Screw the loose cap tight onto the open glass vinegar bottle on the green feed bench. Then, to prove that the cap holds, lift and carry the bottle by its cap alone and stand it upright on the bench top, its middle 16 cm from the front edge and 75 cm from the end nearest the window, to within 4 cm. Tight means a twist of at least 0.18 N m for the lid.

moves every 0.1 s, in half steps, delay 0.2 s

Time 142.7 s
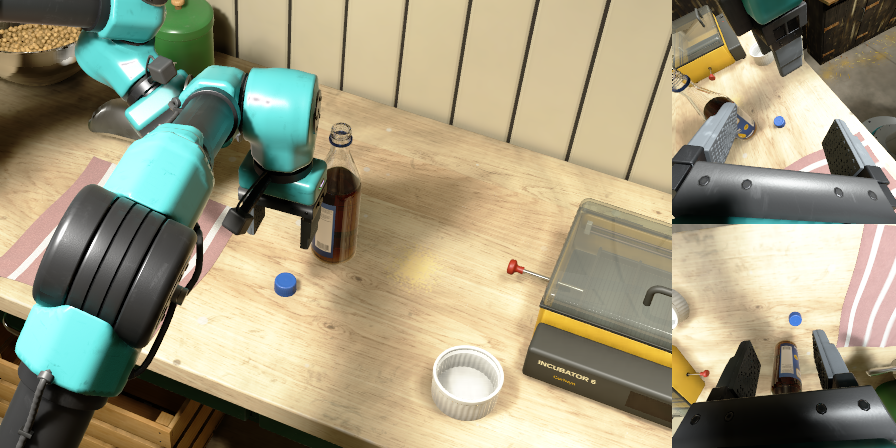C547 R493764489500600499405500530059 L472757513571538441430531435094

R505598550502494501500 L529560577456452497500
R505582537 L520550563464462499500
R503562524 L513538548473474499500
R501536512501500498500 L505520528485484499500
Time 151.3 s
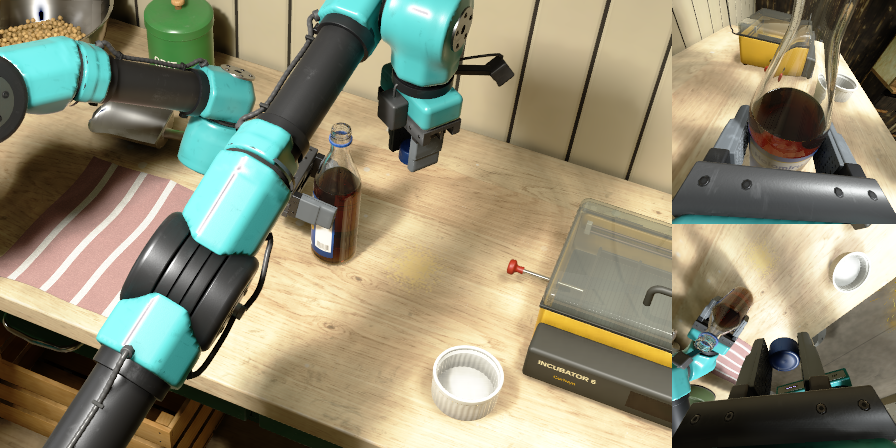C547 R531732493500600500551500414031 L513779519592517465464500407065

L523468469
L534472455
L539480444
L542488443
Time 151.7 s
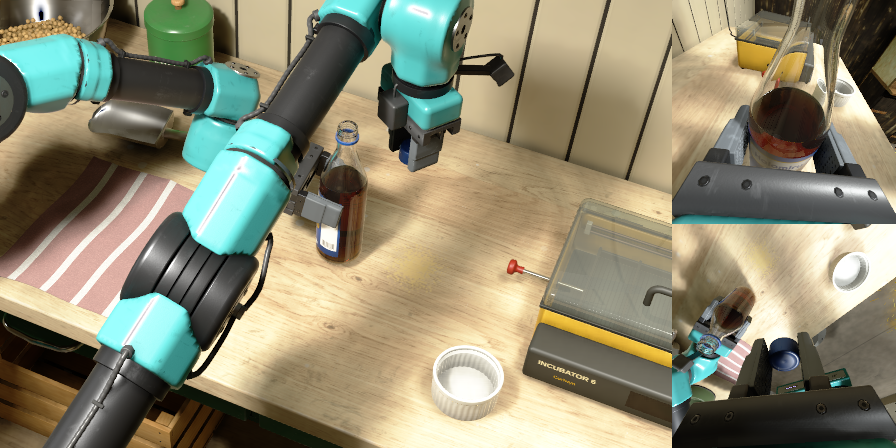C547 R531732493500600500551500414031 L516775516592518465464500407065

L543494441
L543496441
L539504449
R500502500 L534510455
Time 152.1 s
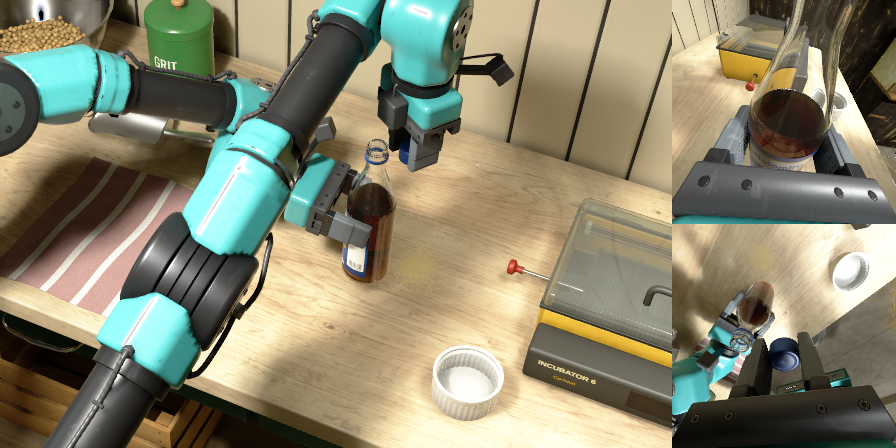C547 R531732493500600500551500414031 L525773503592518465464500407065

R500508500 L523514469
R500516500 L511518483
R498524499 L504520493
R498528499 L502514496
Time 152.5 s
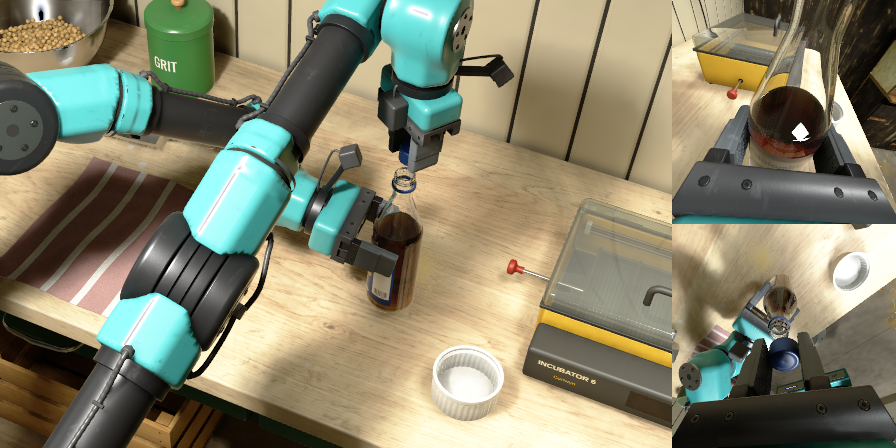C547 R531733494500600500551500414031 L533776493592518465464500407065

R500524500 L500508500
R501516498
R501508498
hold
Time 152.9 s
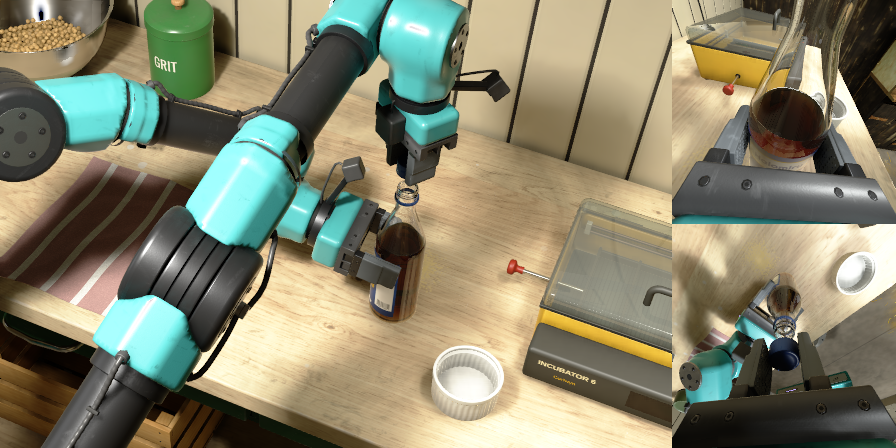C547 R531738493500600500551500414031 L534779493592518465464500407065

hold
hold
R499510502
R499520502
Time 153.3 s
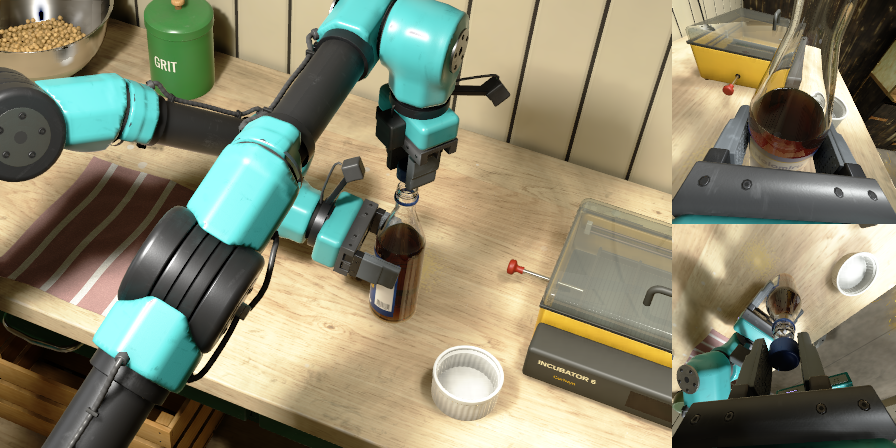C547 R531739493500600500551500414031 L534779493592517465464500407065

R500522500
R501520498
R500516500
R500514500
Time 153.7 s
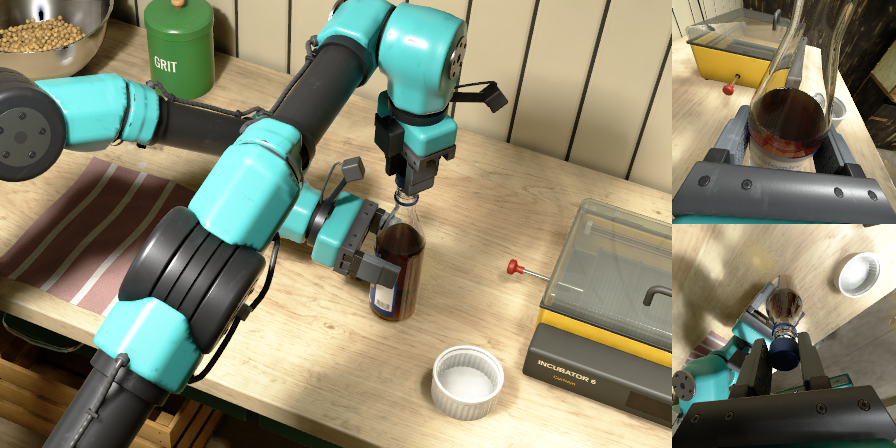C547 R531743493500600500551500414031 L533779493592517465464500407065

hold
hold
hold
R500506500
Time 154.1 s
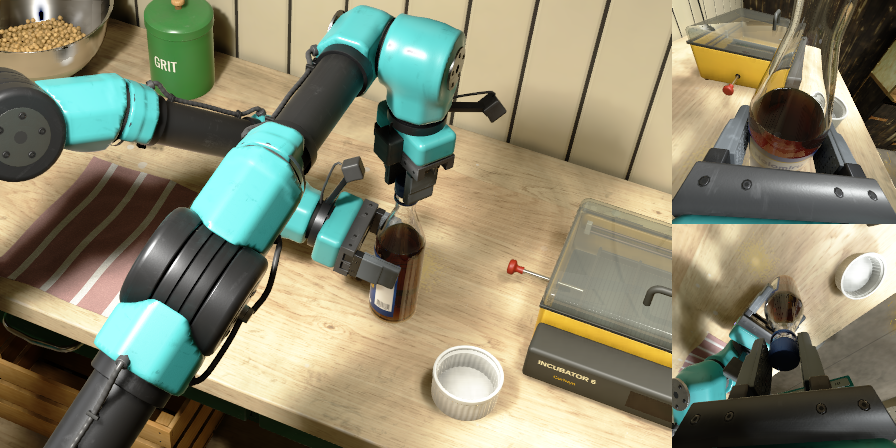C547 R531746493500600500551500414031 L533779493592517465464500407065

R500512500500502500500
R500512500500514500500
R500510500500530500500
R500508500500556500500
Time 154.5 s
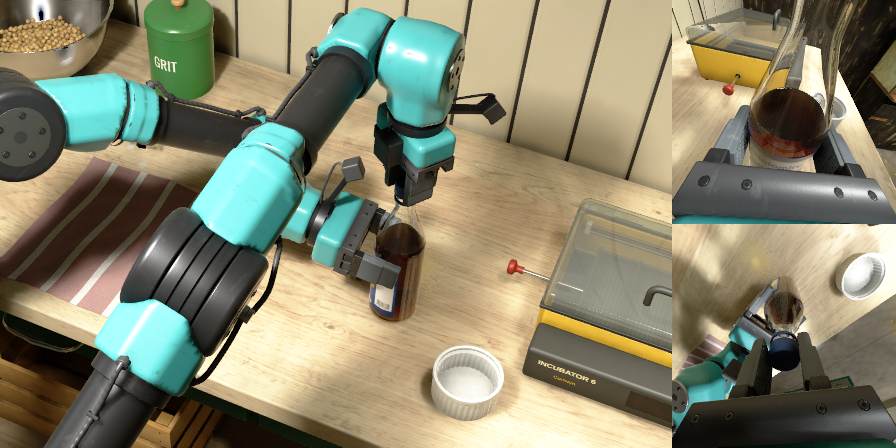C547 R531747493500600500550500414031 L533779493592517465464500407065

R500508500500578500500
R500506500500592500500
R500506500500602500500
R500506500500606500500
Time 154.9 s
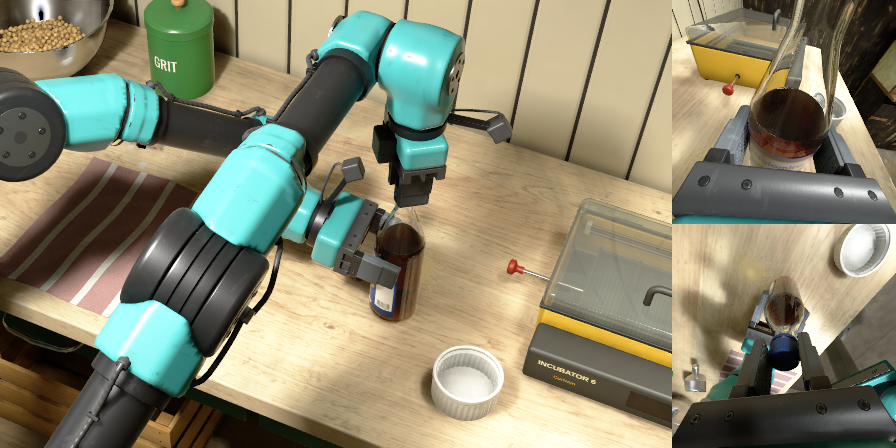C547 R531747493500600500506500400031 L533779492592517465464500407065

R500506500500604500500
R500506500500604500500
R498506499500606500500
R498506499500606500500
